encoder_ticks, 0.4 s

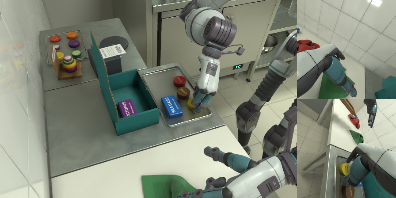R joints 41 34 -47 128 22 -79 6, 554 -43 33, 22 -20 -95, 66 75 0, 39, tips 21 17 153, 22 98 154, 9 55 93. L joints 37 19 2 105 42 -63 50, 798 227 168, 34 -77 -54, -91 -41 1, 83, tips 21 14 152, 22 -125 154, 8 -54 93. Torso joints 518. Base. Camera 1026 397 670, -37 -60 -71, -85 53 -1
2517,2438,1518,3503,2297,1148,2116,39,21,17,153,22,98,154,9,55,93,2467,2266,2071,3237,2523,1333,2618,83,21,14,152,22,-125,154,8,-54,93,518,0,0,2048

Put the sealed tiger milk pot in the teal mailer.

2509,2439,1515,3497,2290,1162,2115,29,21,24,153,22,90,154,9,54,92,2467,2266,2071,3237,2523,1333,2618,83,21,13,152,22,-130,153,8,-54,94,518,0,0,2048
